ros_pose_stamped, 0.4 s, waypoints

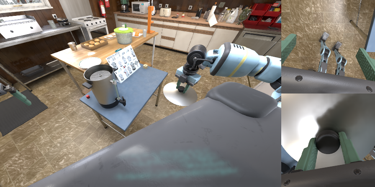R 334 -435 323, 1 -1 -100, -98 -18 -1, 39. L 486 331 411, -1 0 -100, 31 -95 0, 110. Base. Head -27 47. Camera 86 -37 719, 60 -30 -74, -45 -89 0
right_pose: {position: {x: 0.3338, y: -0.4346, z: 0.3226}, orientation: {x: 0.769, y: -0.639, z: 0.005, w: 0.000}}
right_gripper: {position: 0.0389}
left_pose: {position: {x: 0.4856, y: 0.3307, z: 0.4108}, orientation: {x: 0.988, y: 0.154, z: -0.007, w: 0.000}}
left_gripper: {position: 0.1100}
base: {forward: 0.0000, left: 0.0000, turn_left: 0.000}
head: {pan: -0.467, tilt: 0.829}

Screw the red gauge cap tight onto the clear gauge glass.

right_pose: {position: {x: 0.3337, y: -0.4340, z: 0.3235}, orientation: {x: 0.769, y: -0.639, z: 0.005, w: 0.001}}
right_gripper: {position: 0.0320}
left_pose: {position: {x: 0.4854, y: 0.3314, z: 0.4108}, orientation: {x: 0.988, y: 0.155, z: -0.007, w: 0.001}}
base: {forward: 0.0211, left: 0.0327, turn_left: -0.067}
